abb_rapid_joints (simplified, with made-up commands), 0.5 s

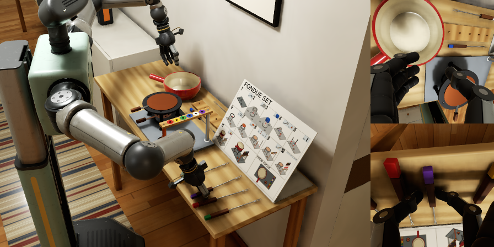R joints 99 57 -124 122 -48 -21 36, 494 -246 19, 32 15 -94, -35 94 3, 19, tips 0 -24 144, 23 102 130, 0 13 144, -23 101 130. L joints 134 83 -125 108 -78 14 -132, 485 425 204, 23 -23 -95, 32 -90 30, 42, tips 0 31 145, 23 -29 147, 0 -29 147, -23 -30 147. Torso joints 724. Base. Camera 265 -1344 1135, 12 80 -59, 99 -16 -1
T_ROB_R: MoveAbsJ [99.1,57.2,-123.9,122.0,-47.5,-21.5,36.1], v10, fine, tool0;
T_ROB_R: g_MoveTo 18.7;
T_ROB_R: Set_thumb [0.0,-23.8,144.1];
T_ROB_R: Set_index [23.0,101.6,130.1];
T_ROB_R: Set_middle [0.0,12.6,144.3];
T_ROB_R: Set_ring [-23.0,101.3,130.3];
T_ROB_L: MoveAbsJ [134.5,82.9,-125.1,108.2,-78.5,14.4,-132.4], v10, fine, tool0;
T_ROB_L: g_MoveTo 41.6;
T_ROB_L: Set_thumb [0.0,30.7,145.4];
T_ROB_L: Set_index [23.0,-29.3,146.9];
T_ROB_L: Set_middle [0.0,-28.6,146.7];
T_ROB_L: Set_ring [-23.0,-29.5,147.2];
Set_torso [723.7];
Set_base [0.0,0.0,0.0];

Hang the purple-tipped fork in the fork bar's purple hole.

T_ROB_R: MoveAbsJ [98.8,57.3,-123.9,121.7,-47.1,-21.0,35.7], v10, fine, tool0;
T_ROB_R: g_MoveTo 0.0;
T_ROB_R: Set_thumb [0.0,-16.2,142.9];
T_ROB_R: Set_index [23.0,88.6,140.7];
T_ROB_R: Set_middle [0.0,3.0,142.0];
T_ROB_R: Set_ring [-23.0,88.9,139.8];
T_ROB_L: MoveAbsJ [134.5,82.8,-125.1,108.2,-78.4,14.4,-132.4], v10, fine, tool0;
T_ROB_L: g_MoveTo 41.9;
T_ROB_L: Set_thumb [0.0,31.5,145.3];
T_ROB_L: Set_index [23.0,-29.4,146.8];
T_ROB_L: Set_middle [0.0,-28.5,146.6];
T_ROB_L: Set_ring [-23.0,-29.6,147.1];
Set_base [-0.1,0.0,0.0];
